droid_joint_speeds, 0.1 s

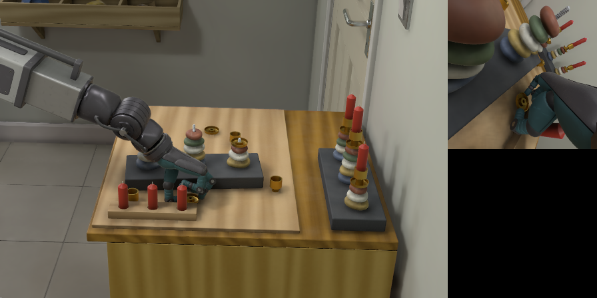R joints 16 71 83 11 -32 -41, 678 -158 810, 6 -27 -96, 97 23 0, 12, tips 17 26 103, 17 75 104, 7 32 76, -8 29 68, -17 31 60. Torso joints 692. Base. Camera 572 -1483 1667, 12 87 -48, 99 -12 3

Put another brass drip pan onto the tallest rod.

[0.00, 0.24, -0.038, -0.06, -0.23, 0.07, 0.89, 0.000, 0.000, 0.000, 0.000, 0.000, 0.000, 0.000, 0.000, 0.000, 0.000, 0.000, 0.000, 0.000, 0.000, 0.000, 0.000, 0.000, 0.000, 0.00]
